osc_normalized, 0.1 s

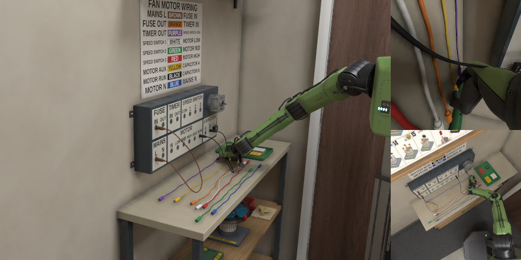R 109 -797 5, -67 -45 -59, 54 -84 3, 1, tips 18 34 106, 19 56 108, 6 43 68, -10 41 60. Base. Camera 1312 669 647, -54 -80 -25, -83 56 2

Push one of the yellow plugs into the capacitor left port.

[-0.048, 0.001, 0.080, -0.067, 0.001, -0.034, 1.00, 0.000, 0.000, 0.000, 0.000, 0.000, 0.000, 0.000, 0.000, 0.000, 0.000, 0.000, 0.000, 0.000, 0.000, 0.000]
